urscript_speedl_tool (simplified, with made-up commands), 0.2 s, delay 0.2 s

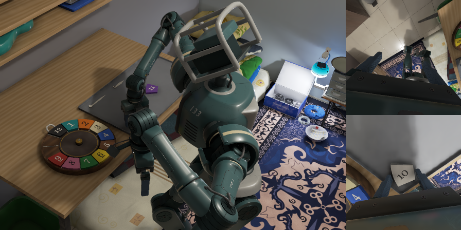R -82 1383 1541, 0 100 -1, 89 0 46, 64. L -28 1025 910, 0 100 0, -21 0 98, 110. Base. Camera 1412, 4 65 76, 100 -6 0

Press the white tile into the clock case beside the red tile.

right: speedl(in_tool([0.000, 0.000, 0.000, 0.00, 0.00, 0.00]), a=5)
right: rq_move(107)
left: speedl(in_tool([0.000, 0.000, 0.000, 0.00, 0.00, 0.00]), a=5)
left: rq_move(0)
set_base([0.000, 0.000, 0.00])
